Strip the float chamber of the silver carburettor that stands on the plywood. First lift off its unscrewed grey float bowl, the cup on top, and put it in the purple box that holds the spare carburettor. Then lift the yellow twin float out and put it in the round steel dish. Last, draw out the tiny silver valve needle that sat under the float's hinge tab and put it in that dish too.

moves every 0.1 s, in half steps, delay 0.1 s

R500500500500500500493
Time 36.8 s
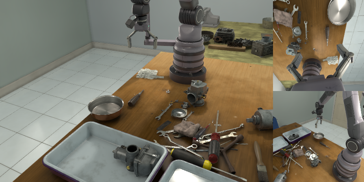C530 R499586486500600500403500525092

R506504499502502499500
R515508499504504498500
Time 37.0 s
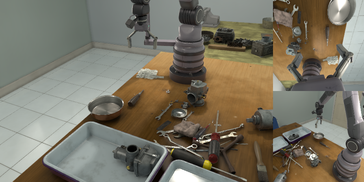C530 R499586486500600500403500525088

R531520500509510496500
R551532499515516490500
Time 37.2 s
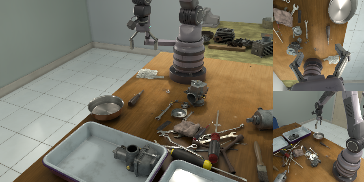C530 R501587486501600502404500527085

R568544498521520488500
R580550499522522487500
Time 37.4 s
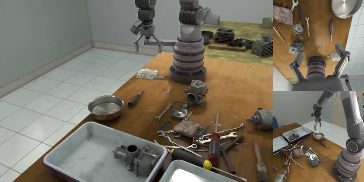C530 R507591486505600508406502533085

R584552499524524486500
R586552498525526483500
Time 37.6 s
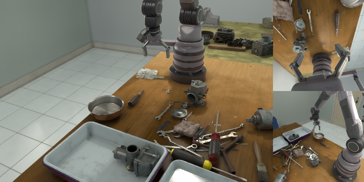C530 R515596486510598515409503541085

R586554498525526483500
R587554500524526486500
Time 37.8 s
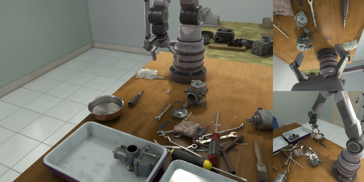C530 R524602485518596523413504550085

R587554500524524486500
R586552498523524484500
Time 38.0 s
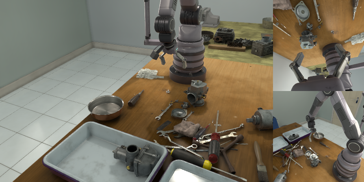C530 R533607485525592530418504558085

R579550497523524484500
R572546498522522487500
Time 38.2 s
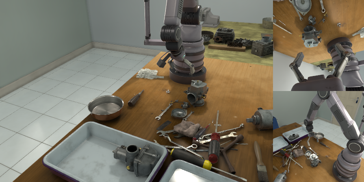C530 R542613485533588535424503565085

R557536499517518489500
R538522499510512493500
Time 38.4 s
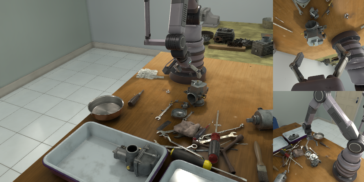C530 R549618485539583539429501570085

R520512499505506496500
hold
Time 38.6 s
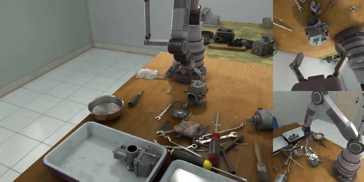C530 R553619485543581540432500573085

hold
R500500500
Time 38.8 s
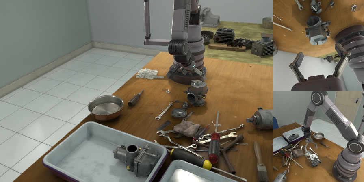C530 R553620485543581540432500573085

R504506503
R509516509
R514530515
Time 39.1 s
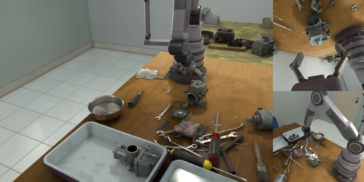C530 R553620485543581540432500573085

R520542519
R524548522500502500500
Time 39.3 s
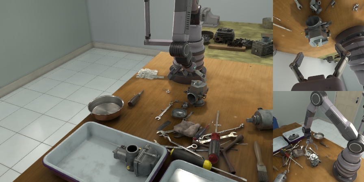C530 R555623486543581540432500573085

R524546522
R520536517
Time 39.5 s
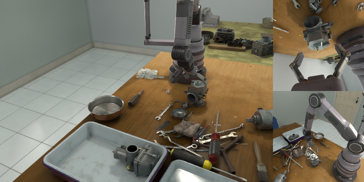C530 R557628488543581540432500574085

R512524512
hold
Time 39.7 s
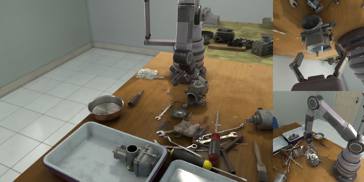C530 R559632490544581540433500574085

hold
R500500500
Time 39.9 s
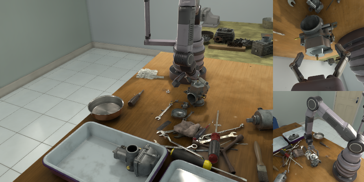C530 R560634491544581540433500574085

R500500500500500500467
hold
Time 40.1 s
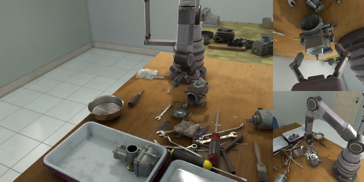C530 R560634491544581539433500574085

hold
hold
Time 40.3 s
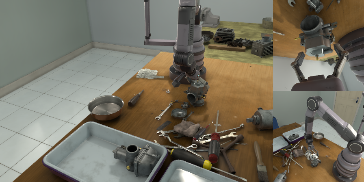C530 R560634491544581540433500574077

hold
hold
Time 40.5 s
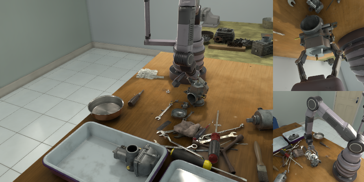C530 R560634491544581540433500574066

hold
hold
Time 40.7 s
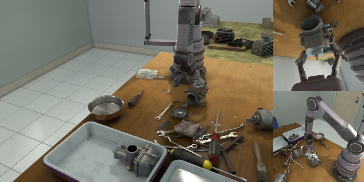C530 R560634491544581540433500574066

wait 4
R502488499
R502474499
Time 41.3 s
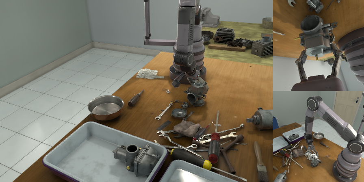C530 R560633491544581540433500574065

R500454500
R497440499
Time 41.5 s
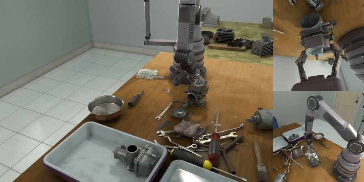C530 R560631491544581539433500574065

R490442494500506500500
R480458487500514500500
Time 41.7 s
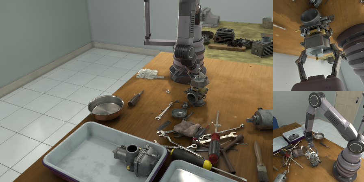C530 R560625491544581539433500574065

R463480474500528500500
R443498461500542500500
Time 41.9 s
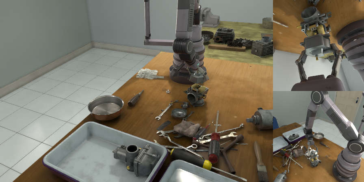C530 R558620490545581537436500577065

R428506453500554500500
R420508446500560500500
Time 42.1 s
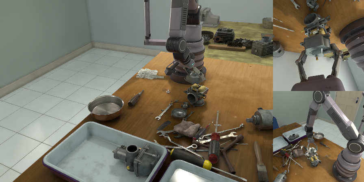C530 R553620486550581531448500585065

R416510443500562500500
R414510444500562500500
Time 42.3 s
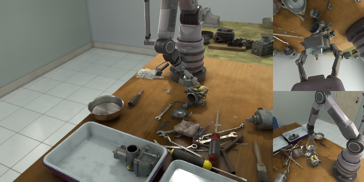C530 R544620480556581519467500594065

R414510444500562500500
R414508442500564500500
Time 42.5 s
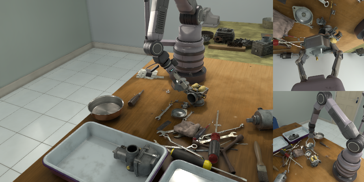C530 R536622474559581507489500599065

R414508442498564501500
R414508444498562501500
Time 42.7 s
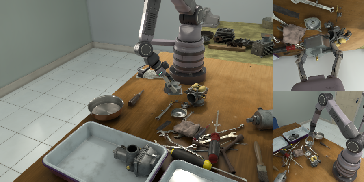C530 R527622468559581493511500599065

R414510444500562500500
R414510444500562500500
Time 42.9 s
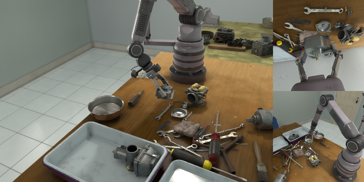C530 R518623463556581480533500594065

R414510444500562500500
R414508442499564503500
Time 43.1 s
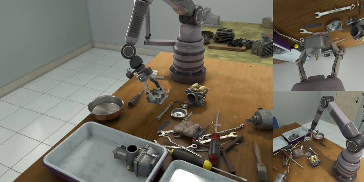C530 R509624457550580468553500584065

R414508442501564502500
R413508445500562500500
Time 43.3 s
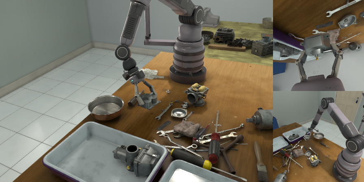C530 R500625451542581458571500570065

R413510445498562501500
R414508444498562501500
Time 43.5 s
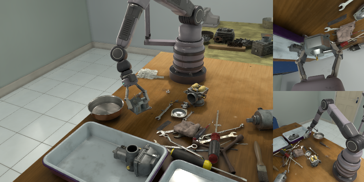C530 R491626445531581450585500552065

R414508444500564500500
R414508444501564502500
